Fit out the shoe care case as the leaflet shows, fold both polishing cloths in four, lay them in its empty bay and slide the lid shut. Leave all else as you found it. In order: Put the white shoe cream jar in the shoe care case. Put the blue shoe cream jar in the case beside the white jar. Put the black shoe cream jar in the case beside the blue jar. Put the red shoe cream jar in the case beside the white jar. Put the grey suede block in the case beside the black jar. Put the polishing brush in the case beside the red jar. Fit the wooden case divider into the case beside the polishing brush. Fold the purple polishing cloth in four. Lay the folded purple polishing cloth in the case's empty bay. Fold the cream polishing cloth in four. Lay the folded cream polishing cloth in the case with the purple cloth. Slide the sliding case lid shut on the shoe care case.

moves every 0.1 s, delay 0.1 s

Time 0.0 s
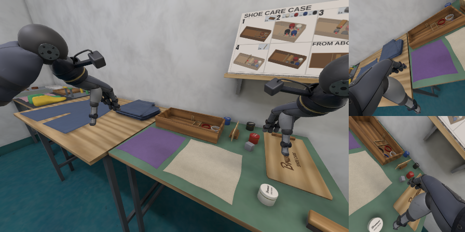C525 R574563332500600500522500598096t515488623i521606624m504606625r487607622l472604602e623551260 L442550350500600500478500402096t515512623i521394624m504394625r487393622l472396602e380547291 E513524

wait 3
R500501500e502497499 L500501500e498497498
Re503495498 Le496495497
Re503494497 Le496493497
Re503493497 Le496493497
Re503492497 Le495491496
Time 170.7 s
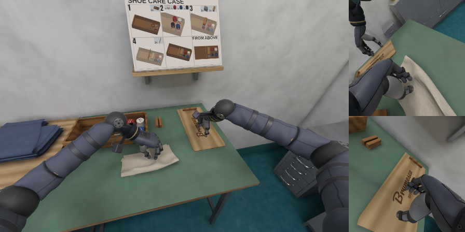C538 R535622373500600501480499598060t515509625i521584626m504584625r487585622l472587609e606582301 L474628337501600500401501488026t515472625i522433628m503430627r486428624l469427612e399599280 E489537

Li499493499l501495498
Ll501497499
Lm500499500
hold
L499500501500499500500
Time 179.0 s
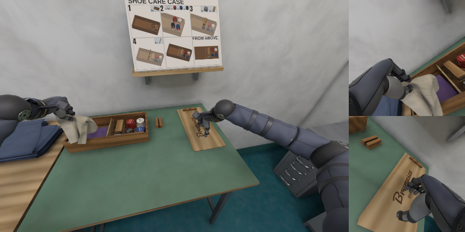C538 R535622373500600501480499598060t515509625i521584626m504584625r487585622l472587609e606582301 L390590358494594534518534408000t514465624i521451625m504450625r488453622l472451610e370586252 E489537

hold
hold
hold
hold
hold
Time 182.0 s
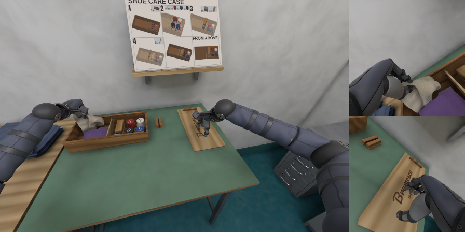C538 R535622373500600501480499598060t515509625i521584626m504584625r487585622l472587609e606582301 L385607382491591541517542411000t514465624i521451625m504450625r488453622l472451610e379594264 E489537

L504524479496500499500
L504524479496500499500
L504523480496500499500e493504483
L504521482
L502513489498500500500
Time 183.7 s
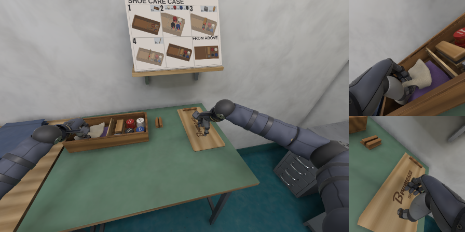C538 R535622373500600501480499598052t515515625i521582625m504582625r487583622l472584609e606582301 L388623368493594533518534408016t515469624i521438626m504439625r488440622l472436610e375599252 E489537

hold
L500497498t500504500i500497500m500496500r500495500l500496500
L501490495
L502483492
L502478489
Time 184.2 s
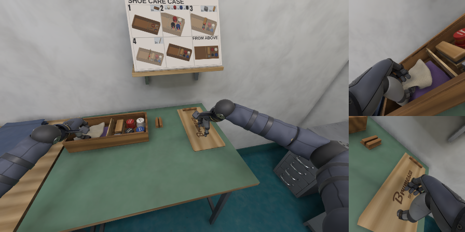C538 R535622373500600501480499598055t515512625i521582626m504582625r487583622l472584609e606582301 L388621367493594533518534408026t515474624i521433625m504433625r488433621l472430609e374598251 E489537

L501476485t500506500i500493500m500494500r500493500l500493500
L499474478498501498500t500515500i500485500m500485500r500485500l500485500
L494474469496501496500t500515500i500485500m500485500r500485500l501488500
L487478457493501493500
L482483449490501491500l500496499
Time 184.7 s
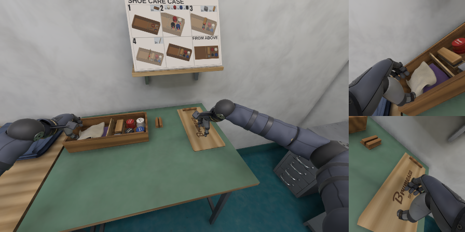C538 R535622373500600501480499598055t515512625i521582626m504582625r487583622l472584609e606582301 L387609356496595531519531407053t515487624i521419625m504419625r488419622l472417610e369592245 E489537

L479485447489502491500
L479486447489502490500
L480486447490502490500
L483490453491502491500
L488503468493501494500
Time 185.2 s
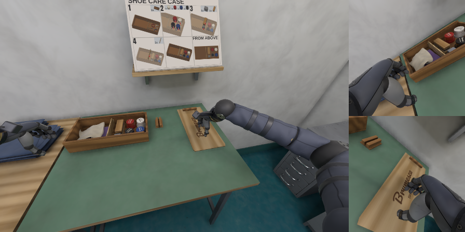C538 R535622373500600501480499598055t515512625i521582626m504582625r487583622l472584609e606582301 L378601328512598514520511403061t515491624i521416625m504415625r488415621l472413609e360576221 E489537

L493512483496500496500
L497510494
L498503499499500500500
hold
hold
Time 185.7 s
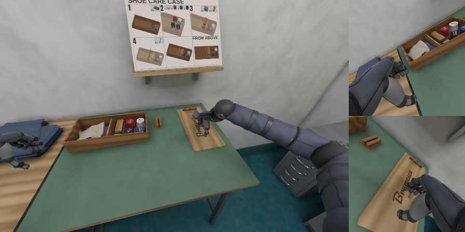C538 R535622373500600501480499598055t515512625i521582626m504582625r487583622l472584609e606582301 L374603319518598507519503402061t514491624i521416625m504415625r488415621l472413609e360568212 E489537

L505502513501500502500
L510504527501500503500e502528532
L514506541502500505500e505533546
L517506550502499507500
L520506554502499508500
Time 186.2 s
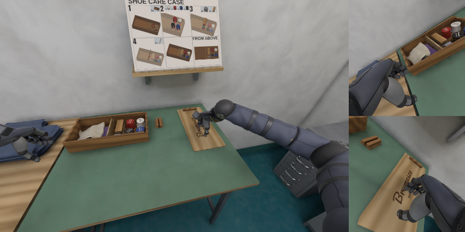C538 R535622373500600501480499598055t515512625i521582626m504582625r487583622l472584609e606582301 L378604329514599508519506402061t514491624i521416625m504415625r488415621l472413609e361577224 E489537

L520506554503499508500
L520507553503499508500
L519508552503499507500
L516514546502499505500
L513521537502500504500
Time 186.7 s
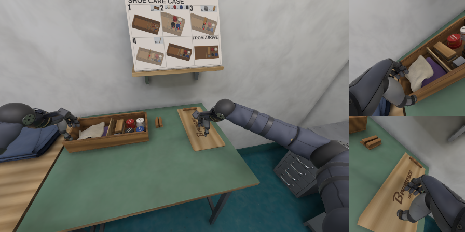C538 R535622373500600501480499598055t515512625i521582626m504582625r487583622l472584609e606582301 L388608357501599512519512403061t515491624i521416625m504415625r488415621l472413609e371588254 E489537

L509526526
L506526518
L503524510
L502520504
L501519501
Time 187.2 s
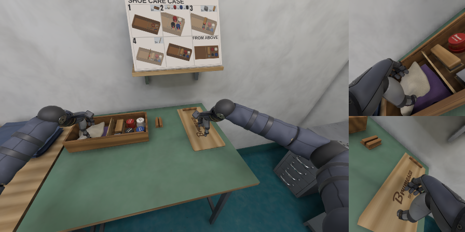C538 R535622373500600501480499598055t515512625i521582626m504582625r487583622l472584609e606582301 L392620371497599514519514403061t515491624i521416625m504415625r488415621l472413609e379594264 E489537

L500517500
L500511500
L500502499
L500489500
L499478499
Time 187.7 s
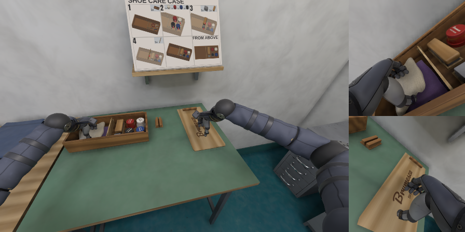C538 R535622373500600501480499598055t515512625i521582626m504582625r487583622l472584609e606582301 L392626371497599514519514403061t515491624i521416625m504415625r488415621l472413609e380596263 E489537

L498471495
L497470488e490486495
L493467476499500499500
L488468464499500498500
L484476454499500496500
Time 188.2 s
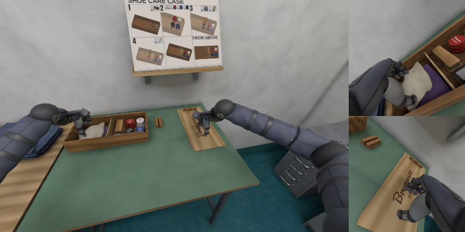C538 R535622373500600501480499598055t515512625i521582626m504582625r487583622l472584609e606582301 L391612366498599514519514403061t515491624i521416625m504415625r488415621l472413609e376591260 E489537

L481487449498500494500
L480494446497501492500
L480495446497501492500
L480495446497501492500
L481495447497501492500
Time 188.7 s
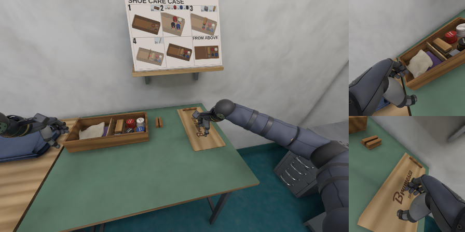C538 R535622373500600501480499598055t515512625i521582626m504582625r487583622l472584609e606582301 L382605339508599511520509402061t515491624i521416625m504415625r488415621l472413609e364584236 E489537

L484495455497501494500
L488496466498500495500
L494498482
L497500494
hold
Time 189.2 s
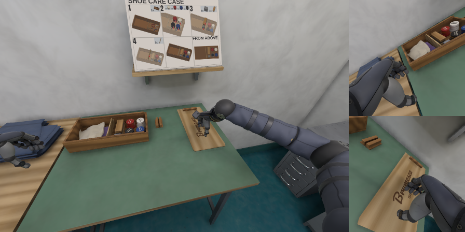C538 R535622373500600501480499598055t515512625i521582626m504582625r487583622l472584609e606582301 L375602319518598508520504402061t515491624i521416625m504415625r488415621l472413609e360568213 E489537

hold
hold
hold
B504500500
B515500500
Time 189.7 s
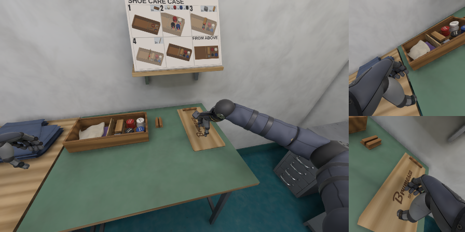C538 R535622373500600501480499598055t515512625i521582626m504582625r487583622l472584609e606582301 L374603319518598507520504402061t515491624i521416625m504415625r488415621l472413609e360568213 E489537

B531500500
B545500500
B554500500
B557500500
B554500500
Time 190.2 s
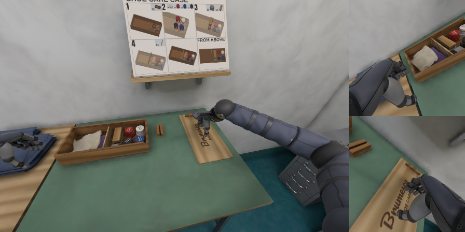C538 R535622373500600501480499598055t515512625i521582626m504582625r487583622l472584609e607582298 L374603319518598507520504402061t515491624i521416625m504415625r488415621l472413609e360568209 E489537

B546500500
B534500500
B518500500
hold
hold
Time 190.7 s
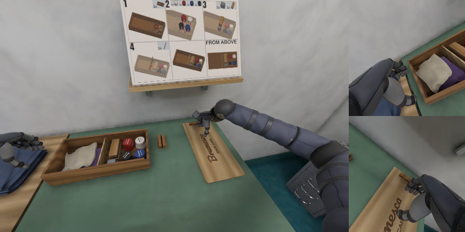C538 R535623373500600500480500598055t515512625i521582626m504582625r487583622l472585609e606582300 L375603318518598507520503402061t515491624i521416625m504415625r488415621l472413609e360568211 E489537

hold
hold
hold
hold
hold
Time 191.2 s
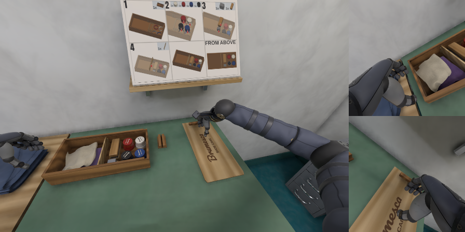C538 R535622373500600501480499598055t515512625i521582626m504582625r487583622l472585609e606582301 L374603319518598507520504402061t515491624i521416625m504415625r488415621l472413609e360568212 E489537

R498500512t500505500i500495500m500495500r500495500l500494500
R495501527t500512500i500488500m500488500r500488500l500487500
R492501537m500488500r500488500
R492501540t500504499i500497499m500499499r500494500l500495500
R493502540t501515497i500492499m500496499r500497500l500499500
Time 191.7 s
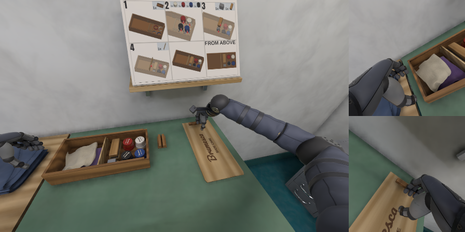C538 R533623385500600500480500598034t515522625i521571626m504571625r487571622l472572609e600583306 L374603319518598507520504402061t515491624i521416625m504415625r488415621l472413609e360568212 E489537

R493503537t500502500i500498500m500499500
R495509526t501511498i500492499m500494500
R497515515t499495501i500502500m500499500
R500519506
R500519502t499499501i500499501m500497500r500495500l500495500
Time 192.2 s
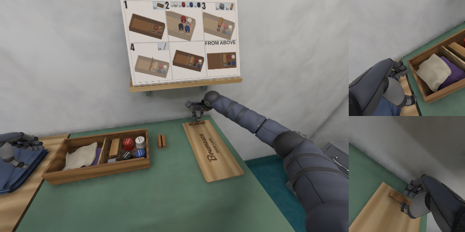C538 R530627399500600501480499598024t515529623i521567625m504568625r487570622l472572609e588584313 L374603319518598507520504402061t515491624i521416625m504415625r488415621l472413609e360568212 E489537

R500512500500499500500r500494500
Ri500496500m500496500r500494500l501495500
Rt500504500i500495500m500496500r500494500l501495500
Ri500495500m500496500r500494500l500495500
R501500500t500503500i500495500m500496500r500497500l500495500
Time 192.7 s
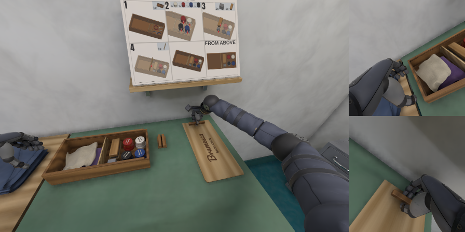C538 R530631399500600500479499598017t515531624i521563626m504563625r487562622l473565609e587587313 L374603319518598507520504402061t515491624i521416625m504415625r488415621l472413609e360568213 E489537

Rt500503500i500495499m500496500r500500499l500495500
Rt500499500i500499500m500496500
Rt500501500i500499500m500501500r500499500l500496500
Rt501513496i500493498m500498499r500499500l500497500
Rt503526491i499486495m500495498r500497499
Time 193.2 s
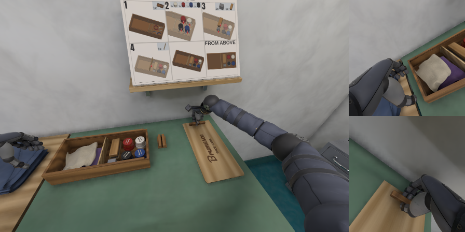C538 R530631399500600501479499598014t515531624i521560626m504560625r487560622l472558609e587587313 L374603319518598507520504402061t515491624i521416625m504415625r488415621l472413609e360568213 E489537

Rt504533485i499482492m501492496r501495498
hold
Ri499481492m501491496l500499500
hold
Rl500499500
Rt503530486
Rt502529488i497482493r500496499
R501500500500501500500t502528488m500492497
R505500498500506500500t502527489i497483493e504497499
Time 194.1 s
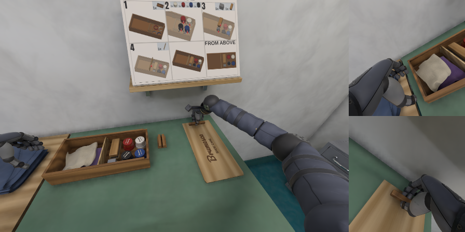C538 R531632399500600501479499598010t516534624i523559626m505560625r488560621l472556609e587587313 L374603319518598507520504402061t515491624i521416625m504415625r488415621l472413609e360568213 E489537

R511500496500511500500t502526489
R518500494500516500500t502525490i498484494m500493497
R521500493500520500500t503524490i499485494
R523500491500522500500
R523500488500522500500t503523491i499486495
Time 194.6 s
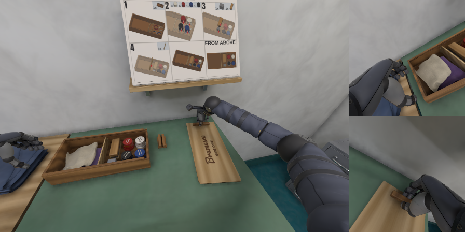C538 R537631397500600501501499600010t515534624i521559626m505560625r488560622l472556609e591586311 L374603319518598507520504402061t515491624i521416625m504415625r488415621l472413609e360568213 E489537

R523500486500522500500
R522500484500522500500t504525490i499486494
R522500481499522500500
R521500479499522500500e509497495
R520500477500522500500e509497495
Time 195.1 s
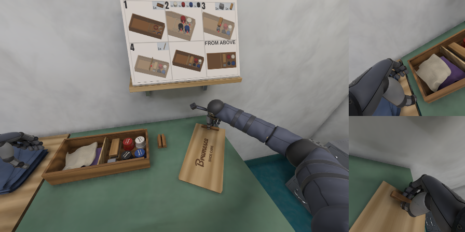C538 R549631389500600501540499592011t515533624i522558625m505560625r488560622l472556609e596587307 L374603319518598507520504402061t515491624i521416625m504415625r488415621l472413609e360568213 E489537

R519500475500522500500e508501494
R517500473499522500500
R516500471499521500500t504526489i498485494
R514500469499521500500
R512500469500521500500
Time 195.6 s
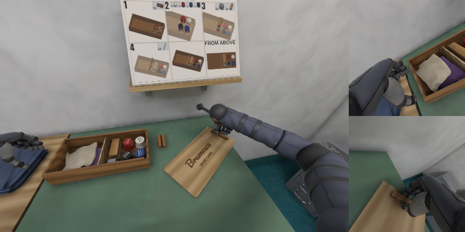C538 R559631375500600501572499569011t515533624i521558625m505560625r488560622l472556609e601588303 L374603319518598507520504402061t515491624i521416625m504415625r488415621l472413609e360568212 E489537

R509500473500518500500
R508500479499514500500t503520493i500488496m500494498
R504500488499508500500t501507498i500496499m500498499r500499500
R501500496t500499500i500501500m500501500r500501500l500501500
Rt500498500i499502500m500502500r500503500l500503500
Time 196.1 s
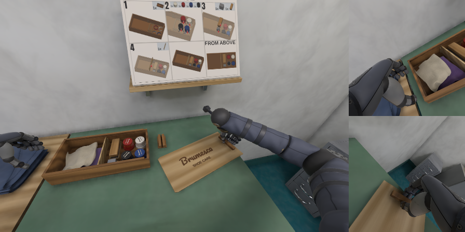C538 R564631363500600501589499546011t515533624i521559626m505560625r487560622l472556609e604590300 L374603319518598507520504402061t515491624i521416625m504415625r488415621l472413609e360568213 E489537

Rt500497500i500503500m500504500r500504500l500504500
Rt500496500i500504500m500504500r500505500l500505500
Rt500493500i500508500m500507500r500508500l500510500
Rr500506500
Rt500497500l500509500
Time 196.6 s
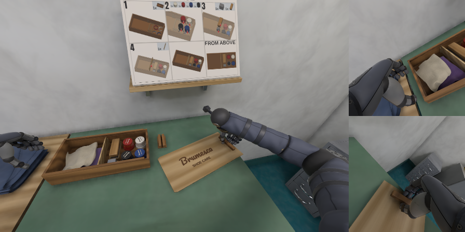C538 R564631363500600501589499546023t515527624i521565626m505565625r487566622l472563609e604590300 L374603319518598507520504402061t515491624i521416625m504415625r488415621l472413609e360568213 E489537

hold
hold
hold
R500498500t500496500i500504500m499504500r500503500l500504500
R500486500500499500500t500488500i500512500m499512500r500511500l501512500
